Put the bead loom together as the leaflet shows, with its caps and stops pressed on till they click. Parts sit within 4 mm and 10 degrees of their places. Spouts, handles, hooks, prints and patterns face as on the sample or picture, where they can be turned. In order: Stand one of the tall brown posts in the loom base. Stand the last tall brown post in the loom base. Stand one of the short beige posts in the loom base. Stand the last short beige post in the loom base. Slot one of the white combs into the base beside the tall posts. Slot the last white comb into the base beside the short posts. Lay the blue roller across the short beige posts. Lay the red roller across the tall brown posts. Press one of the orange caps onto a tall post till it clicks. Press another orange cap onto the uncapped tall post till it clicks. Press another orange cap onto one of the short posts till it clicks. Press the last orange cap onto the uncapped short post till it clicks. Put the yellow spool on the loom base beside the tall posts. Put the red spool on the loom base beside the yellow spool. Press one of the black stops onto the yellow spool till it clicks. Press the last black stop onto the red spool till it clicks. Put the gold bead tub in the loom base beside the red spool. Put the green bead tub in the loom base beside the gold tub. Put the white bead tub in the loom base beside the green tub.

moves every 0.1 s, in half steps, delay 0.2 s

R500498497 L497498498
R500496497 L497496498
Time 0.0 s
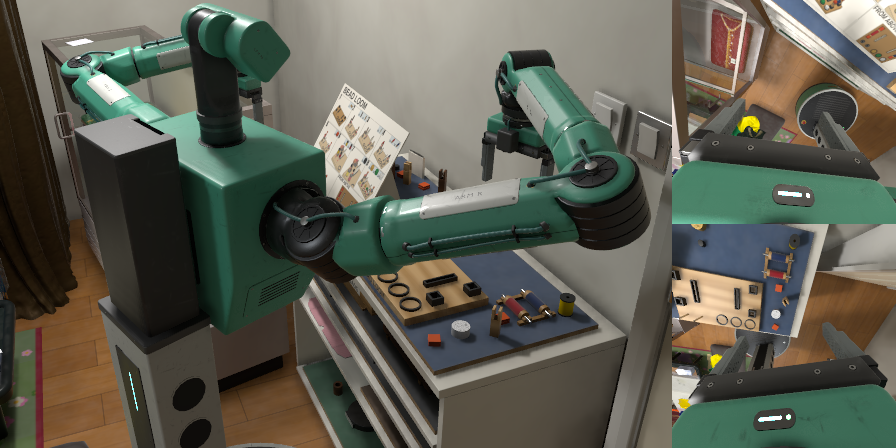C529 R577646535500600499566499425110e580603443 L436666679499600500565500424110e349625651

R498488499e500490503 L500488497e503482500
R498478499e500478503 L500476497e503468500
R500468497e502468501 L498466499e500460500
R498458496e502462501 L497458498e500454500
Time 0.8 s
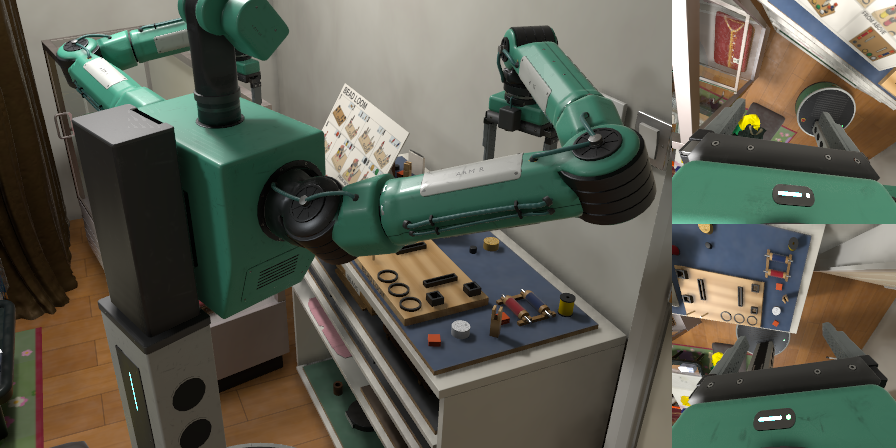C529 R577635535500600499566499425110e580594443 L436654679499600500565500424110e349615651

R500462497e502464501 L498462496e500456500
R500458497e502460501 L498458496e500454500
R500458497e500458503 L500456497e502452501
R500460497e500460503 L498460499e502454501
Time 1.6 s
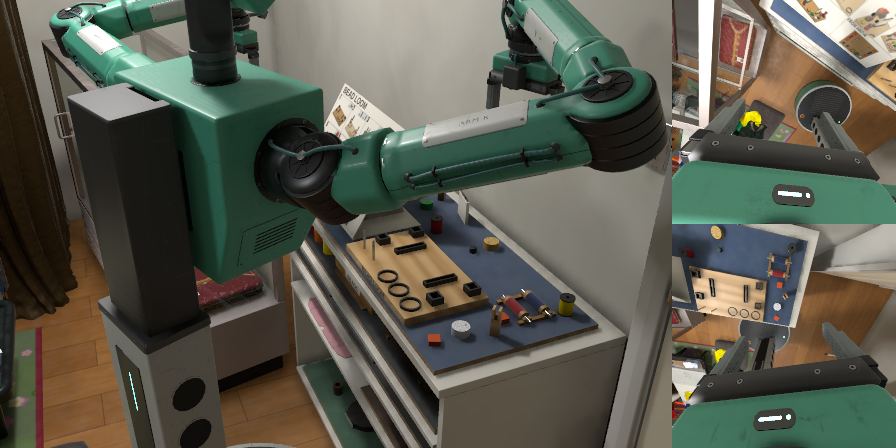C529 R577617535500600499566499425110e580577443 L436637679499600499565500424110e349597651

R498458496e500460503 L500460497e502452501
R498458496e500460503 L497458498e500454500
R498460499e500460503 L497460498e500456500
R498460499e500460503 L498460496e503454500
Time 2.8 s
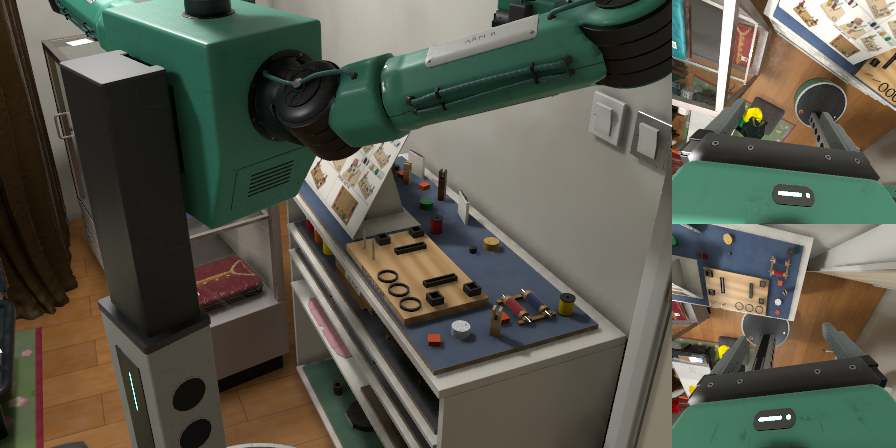C529 R577592535500600499566499425110e580551443 L436612679500600499565500424110e349572651

hold
hold
L498496496
B500500499
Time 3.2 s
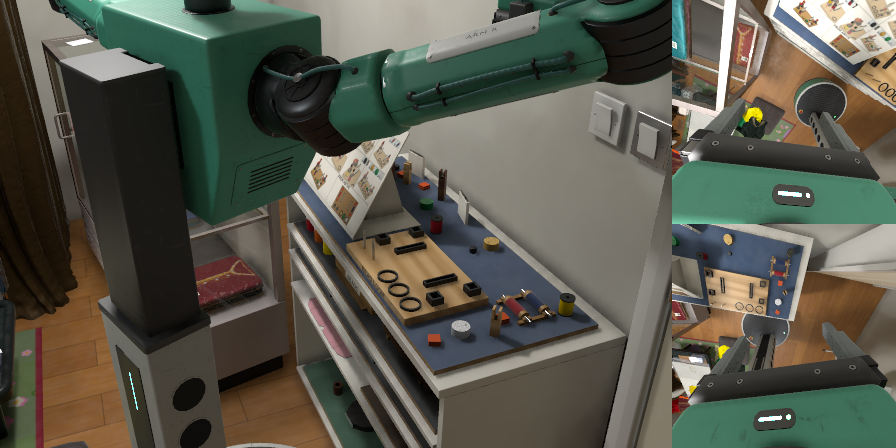C529 R577593535500600499566499425110e580550443 L436613679499600499565500424110e349572651

B500503493
B500507483
B501511472
B501514462
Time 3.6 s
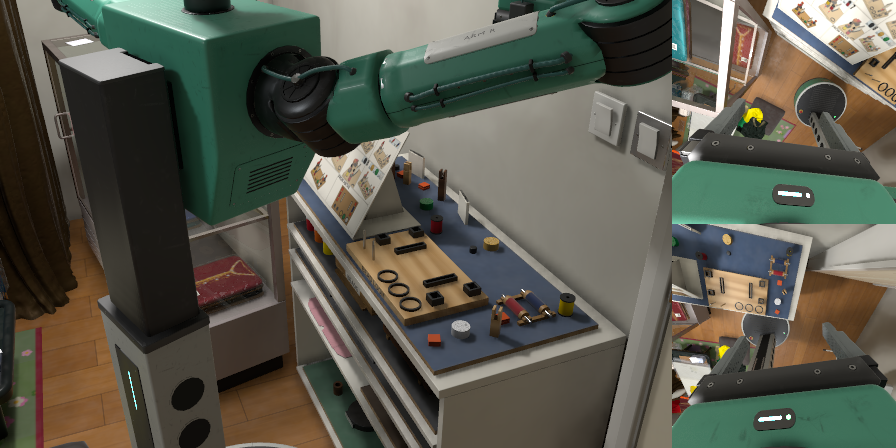C529 R577592534500600499566499425110e579550442 L438612679499600500565500424110e350571652

B501518453
B502521445
B503524438
B503526432
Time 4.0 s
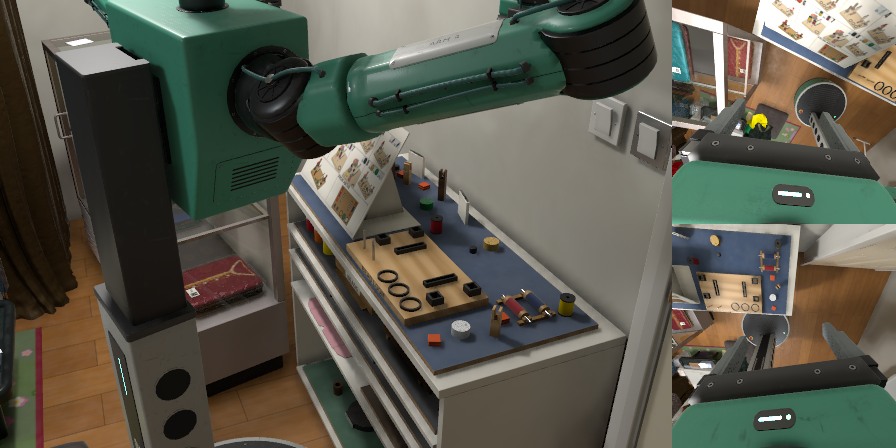C529 R574592521500600499555499416110e566550432 L455612684499600500554500416110e362571667

B503527427
B503528424
B503529422
B503529422
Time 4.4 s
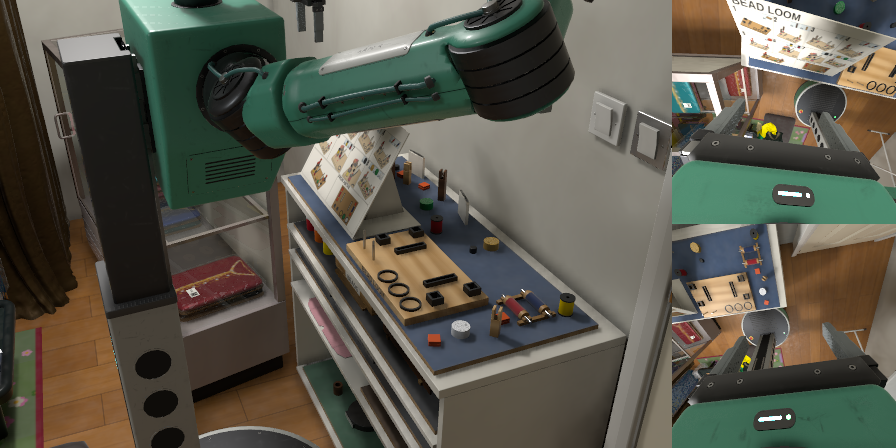C529 R567592505500600499539499408110e540550417 L480612686499600500538500407110e389571689

B503529424
B503528427
B503526431
B502524437
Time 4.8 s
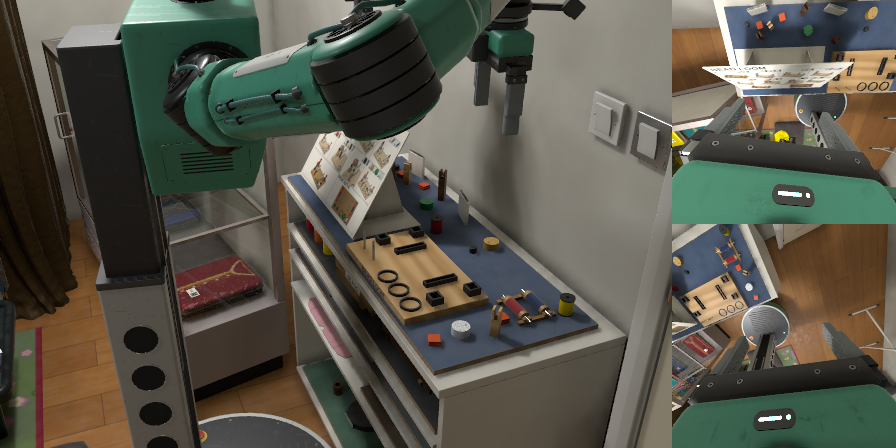C529 R552592484499600499513499401110e507550406 L517612682499600500512500401110e425571707

B502521445
B502518452
B501514461
B500510472
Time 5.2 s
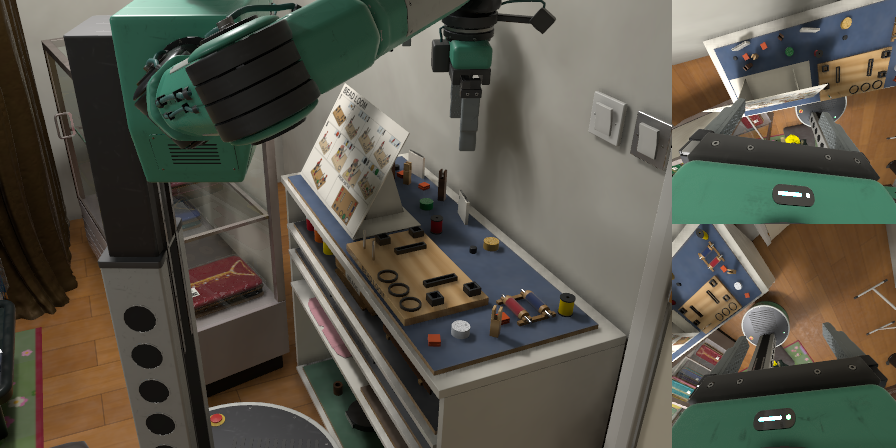C529 R539592472499600499494499400110e478550404 L541612673499600500493500400110e456571715

B500507482
B500503492
hold
hold
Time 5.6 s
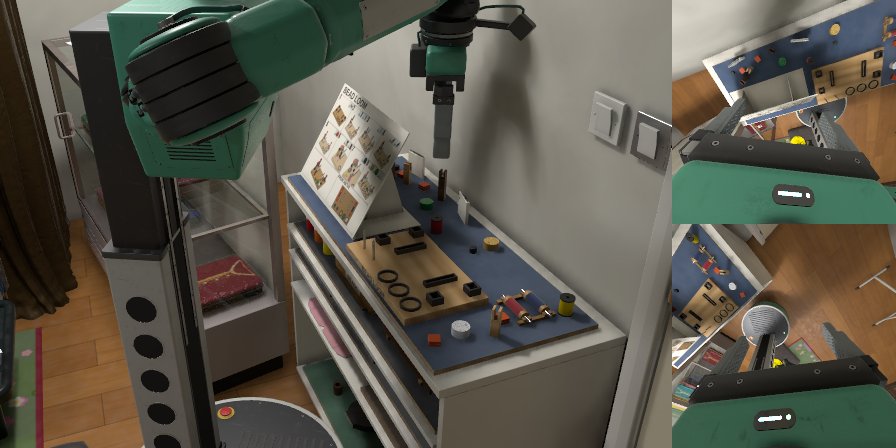C529 R532592467499600499486499401110e465550405 L550612668499600500485500401110e472571716

hold
hold
hold
E501500
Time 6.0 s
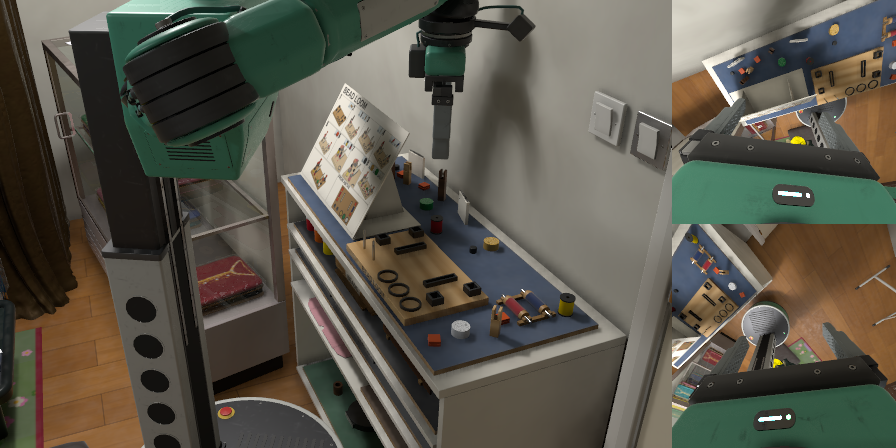C529 R532592467499600499486499401110e464550405 L550612667499600500485500401110e472571716

E516499
E540496
E562494
E567494
E550496
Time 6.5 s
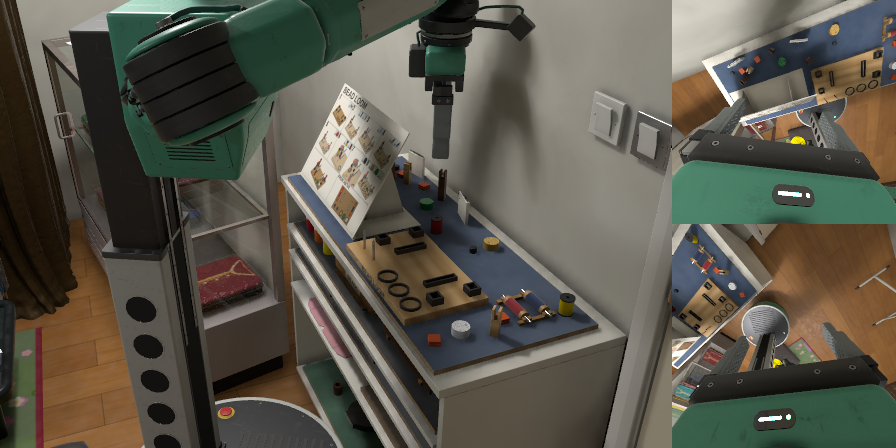C529 R532592467499600499486499401110e464550405 L550612668499600500485500401110e472571716

hold
hold
hold
hold
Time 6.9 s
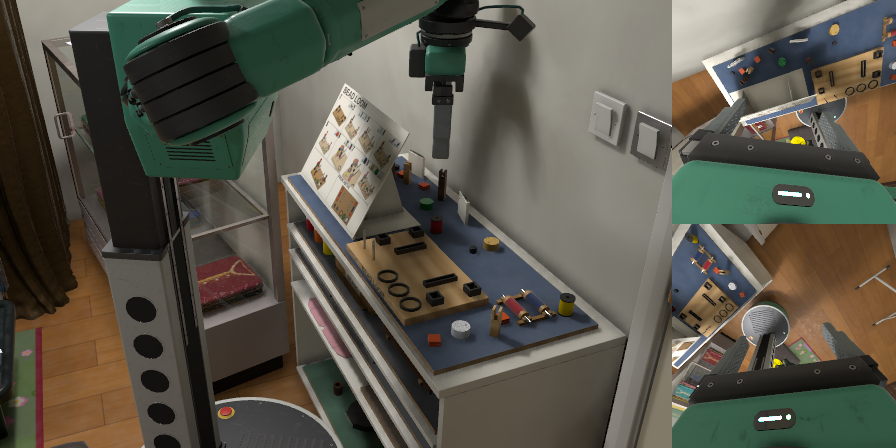C529 R532592467499600499486499401110e464550405 L550612668499600500485500401110e472571716

hold
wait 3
L496500500500498500500
L496504500498496500500
L494506497496494500500e498500500
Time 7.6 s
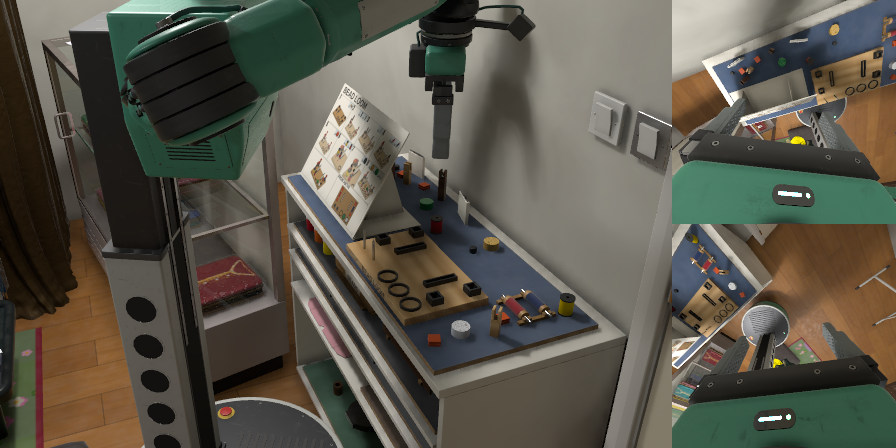C529 R532592467499600499486499401110e464550405 L550612668499600500485500401110e472571716

L494508497496490500500
L494510497496488500500
L494516495496486502500e498508502
L497518494494484501500e500504500
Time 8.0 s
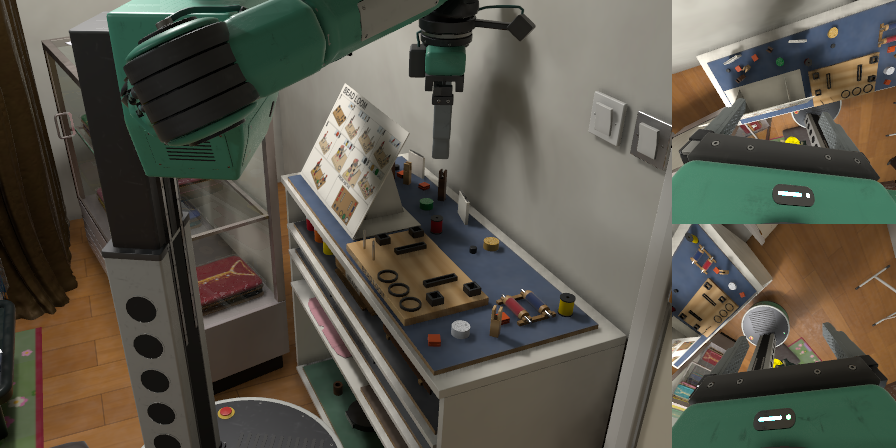C529 R532592467499600499486499401110e464550405 L550614667499600498492497400110e472573717

L495518489492482501500e498514502
L495522485492482501500e500520502
L496524483492480501500e506522501
L498526480492480503500e504534500
